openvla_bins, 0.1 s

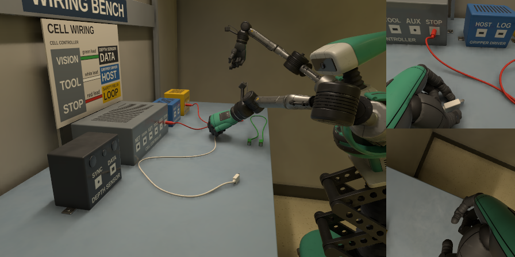R 198 -340 1574, -46 81 -35, 17 47 87, 16, tips 17 25 107, 17 69 108, 7 44 74, -10 40 66, -21 39 59. L 94 10 1149, -4 56 83, 100 -3 7, 7, tips 15 -32 124, 15 -62 125, 6 -44 67, -9 -41 59, -22 -40 54. Base. Camera 370, 0 -95 -30

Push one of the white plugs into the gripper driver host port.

128 128 128 128 128 128 45 128 128 128 128 128 128 128 128 128 128 128 128 128 128 128 128 128 127 128 128 128 20 128 128 128 128 128 128 128 128 128 128 128 128 128 128 128 128 128 128
